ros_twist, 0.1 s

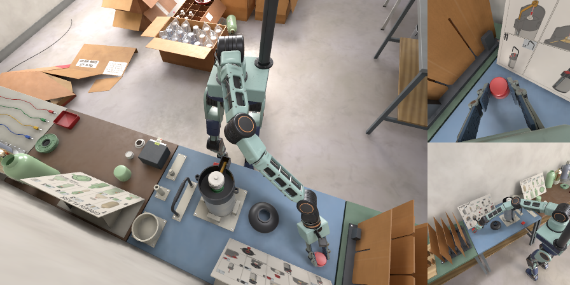R 679 482 34, 51 39 -77, 62 -79 1, 45. Base. Camera 809 174 1071, -47 -20 -86, -24 97 -9

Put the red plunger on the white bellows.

twist: {linear: {x: 0.001, y: -0.002, z: 0.036}, angular: {x: 0.00, y: 0.00, z: 0.00}}
gripper: {position: 0.037}
cmd_vel: {linear: {x: 0.000, y: 0.000}, angular: {z: 0.00}}
